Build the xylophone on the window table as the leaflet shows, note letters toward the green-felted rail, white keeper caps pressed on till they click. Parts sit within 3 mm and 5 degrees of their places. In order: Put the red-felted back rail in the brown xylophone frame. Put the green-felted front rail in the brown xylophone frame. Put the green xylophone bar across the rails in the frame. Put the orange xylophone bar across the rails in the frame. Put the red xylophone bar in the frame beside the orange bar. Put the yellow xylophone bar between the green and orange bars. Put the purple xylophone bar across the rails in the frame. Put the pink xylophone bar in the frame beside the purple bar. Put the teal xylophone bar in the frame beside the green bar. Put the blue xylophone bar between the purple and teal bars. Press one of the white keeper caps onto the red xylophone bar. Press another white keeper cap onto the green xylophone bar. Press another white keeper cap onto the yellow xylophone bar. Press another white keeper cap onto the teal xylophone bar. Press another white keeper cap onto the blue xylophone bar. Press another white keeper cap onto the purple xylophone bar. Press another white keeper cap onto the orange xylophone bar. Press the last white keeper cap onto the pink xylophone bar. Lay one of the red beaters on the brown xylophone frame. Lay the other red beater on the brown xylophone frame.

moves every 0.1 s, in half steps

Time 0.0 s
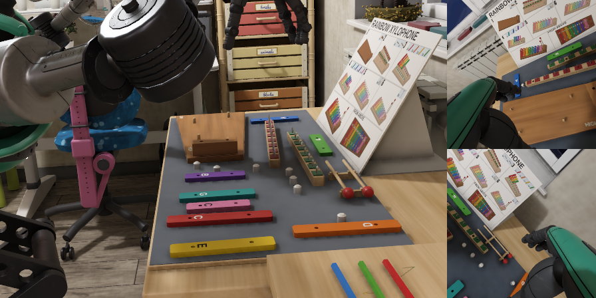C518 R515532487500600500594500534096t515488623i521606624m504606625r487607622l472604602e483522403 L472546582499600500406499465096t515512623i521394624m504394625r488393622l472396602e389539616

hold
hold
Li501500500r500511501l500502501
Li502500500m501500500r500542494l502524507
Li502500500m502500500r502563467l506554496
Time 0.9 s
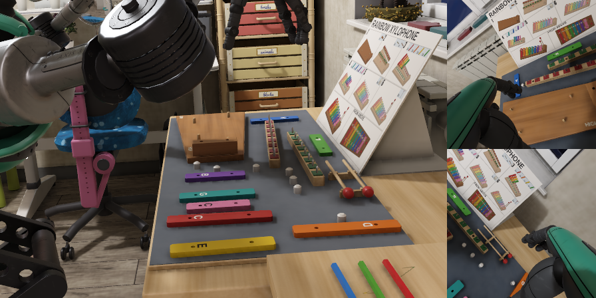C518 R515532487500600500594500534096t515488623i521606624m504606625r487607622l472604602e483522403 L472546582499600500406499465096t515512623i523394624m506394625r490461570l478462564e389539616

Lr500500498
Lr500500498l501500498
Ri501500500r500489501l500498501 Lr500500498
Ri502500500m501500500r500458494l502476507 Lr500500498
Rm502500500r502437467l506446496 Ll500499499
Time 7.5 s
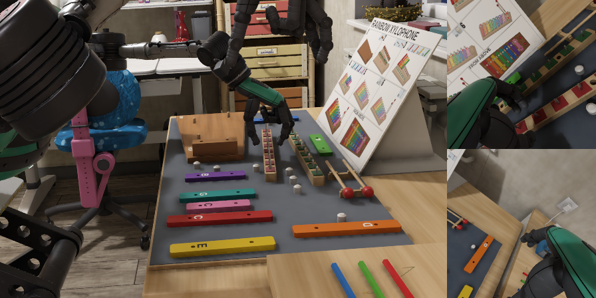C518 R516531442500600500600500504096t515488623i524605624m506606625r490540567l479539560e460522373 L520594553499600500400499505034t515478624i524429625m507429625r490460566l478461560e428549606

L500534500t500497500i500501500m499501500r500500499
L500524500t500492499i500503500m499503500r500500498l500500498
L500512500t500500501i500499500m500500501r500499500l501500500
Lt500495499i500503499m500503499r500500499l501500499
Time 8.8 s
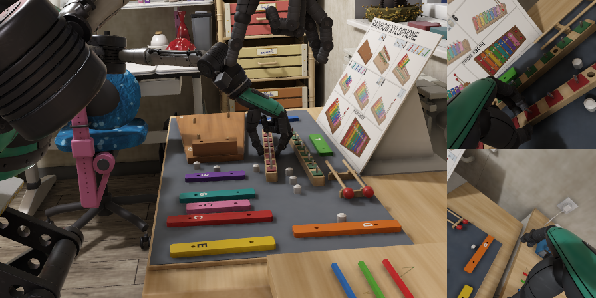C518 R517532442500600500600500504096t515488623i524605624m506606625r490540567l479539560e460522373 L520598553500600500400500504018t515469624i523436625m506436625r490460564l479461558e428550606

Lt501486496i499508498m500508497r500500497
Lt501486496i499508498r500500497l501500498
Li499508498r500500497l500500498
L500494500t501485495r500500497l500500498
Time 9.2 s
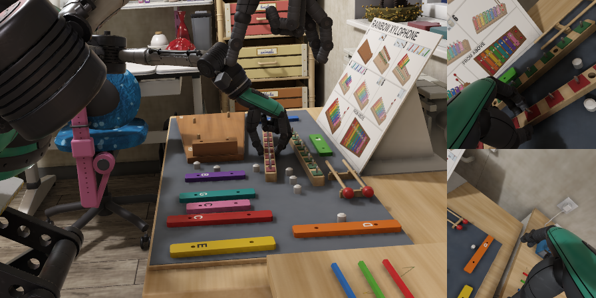C518 R516532442500600500600500504096t515488623i524605624m506606625r490540567l479539560e460522373 L520598553500600500400500504017t515469624i523437625m507437625r490460560l479460555e428550606

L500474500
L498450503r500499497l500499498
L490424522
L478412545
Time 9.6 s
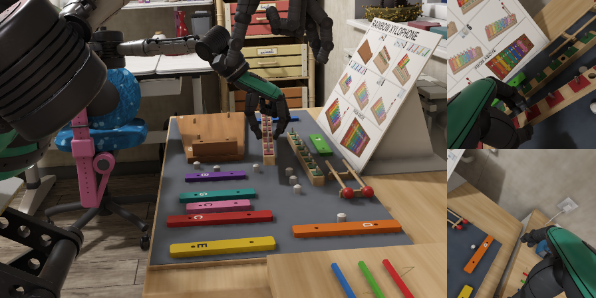C518 R517532442500600500600500504096t515488623i524605624m506606625r490540567l479539560e460522373 L519587556500600500400500504017t515469624i523437625m507437625r490459557l479460553e427548606

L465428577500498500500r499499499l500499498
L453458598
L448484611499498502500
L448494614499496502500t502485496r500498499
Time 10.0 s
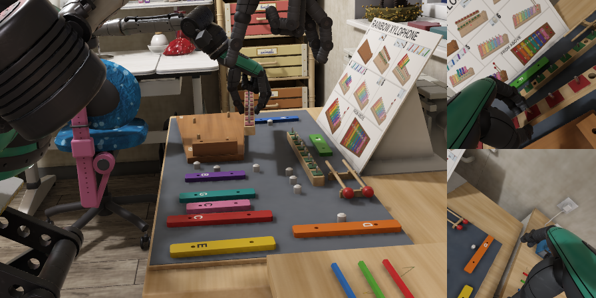C518 R516532442500600500600500504096t515488623i524605624m506606625r490540567l479539560e460522373 L510579575500600500400500503017t515469624i523437625m507437625r490458557l478459551e410536610

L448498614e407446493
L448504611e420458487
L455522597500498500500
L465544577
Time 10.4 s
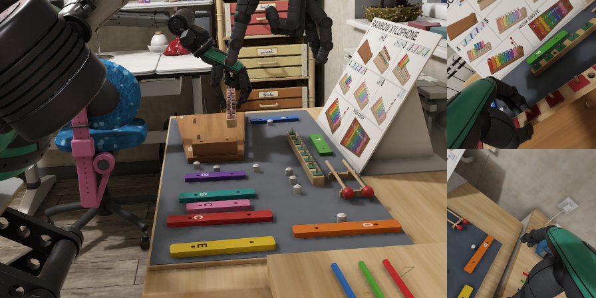C518 R516531442500600500600500504096t515488623i524605624m506606625r490540567l479539560e460522373 L500582596500600500400500501017t516469624i523437625m507437625r490457556l478459551e393527608

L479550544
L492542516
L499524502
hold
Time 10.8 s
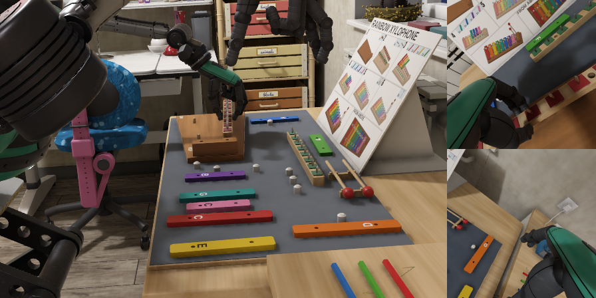C518 R517532442500600500600500504096t515488623i524605624m506606625r490540567l479539560e460522373 L498590600500600500400500501017t516469624i523437625m507437625r490457556l478459551e392525607

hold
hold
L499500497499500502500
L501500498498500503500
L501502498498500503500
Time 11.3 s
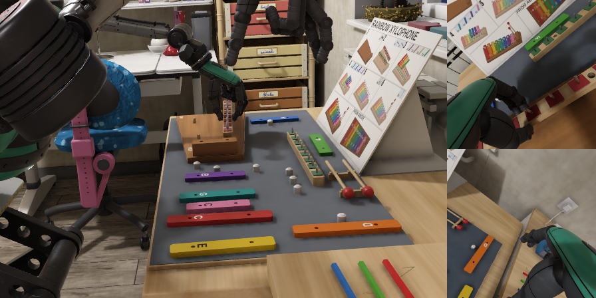C518 R516532442500600500600500504096t515488623i524605624m506606625r490540567l479539560e460522373 L498590600499600499400499501017t516469624i523437625m507437625r490457556l478459551e392526607

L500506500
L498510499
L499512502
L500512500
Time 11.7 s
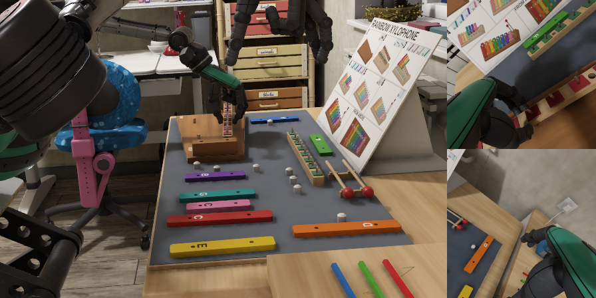C518 R516532442500600500600500504096t515488623i524605624m506606625r490540567l479539560e460522373 L498592600498600499400498501017t516469624i523437625m507437625r490457556l478459551e393526607

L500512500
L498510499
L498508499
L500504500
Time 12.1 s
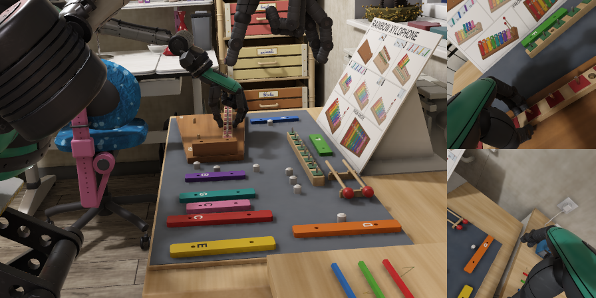C518 R516532442500600500600500504096t515488623i524605624m506606625r490540567l479539560e460522373 L498594600498600499400498501017t516469624i523437625m507437625r490457556l478459551e393526608

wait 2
Lm499507498
Lt501493498i500504499m499503499
Lt500501500i500499500m501500500
Lm501499500
Lt500501500i500498500m500498500
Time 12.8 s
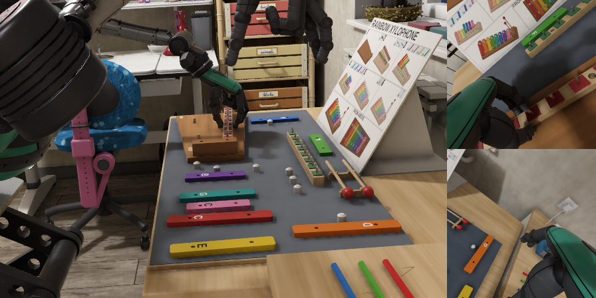C518 R516532442500600500600500504096t515488623i524605624m506606625r490540567l479539560e460522373 L498594600498600499400498501020t515470624i524436625m507436625r490457556l478459551e393526608

Lt500502500i500498500m500498500
Lt500503500i500497500m500497500
Lt500505500i500497500m500496500r500500503l501502502
Li500497500r500501504l500502505
Lr500504505l500501504
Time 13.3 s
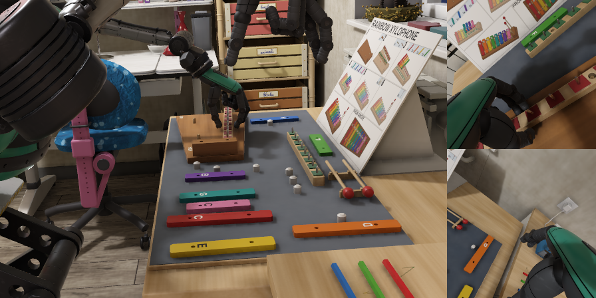C518 R516532442500600500600500504096t515488623i524605624m506606625r490540567l479539560e460522373 L498594600498600499400498501029t515476624i524431625m507431625r490457559l478460553e393526608

Lr500502505l500500506
Lr500499504l501500504
Lr500499503l501501503
Lr500500502
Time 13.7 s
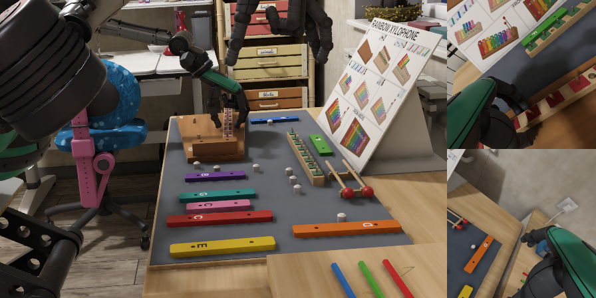C518 R516532442500600500600500504096t515488623i524605624m506606625r490540567l479539560e460522373 L498594600498600499400498501031t515476624i524430625m507430625r490459564l479461559e393526608

Ll500500501
Li500499500m499499500r500501501
L500484500t500502500i500498500m499498500
L500460500m500498500
L510436485
